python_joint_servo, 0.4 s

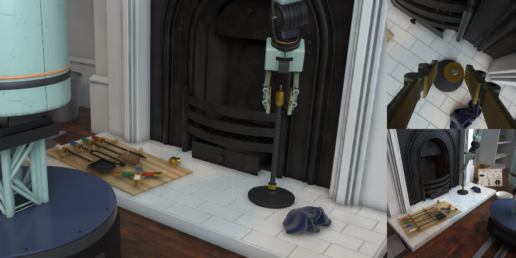R joints 27 75 93 96 17 32, 836 -305 398, 34 16 -93, 44 -90 1, 60. Torso joints 9. Base. Camera -619 -953 794, 79 54 -30, 58 -82 3
arm.servo_j([0.479, 1.307, 1.628, 1.674, 0.303, 0.561])
arm.gripper.move(0.060)
torso.move(0.009)
base.move(0.000, 0.000, 0.000)

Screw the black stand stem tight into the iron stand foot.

arm.servo_j([0.453, 1.281, 1.607, 1.293, 0.243, 0.452])
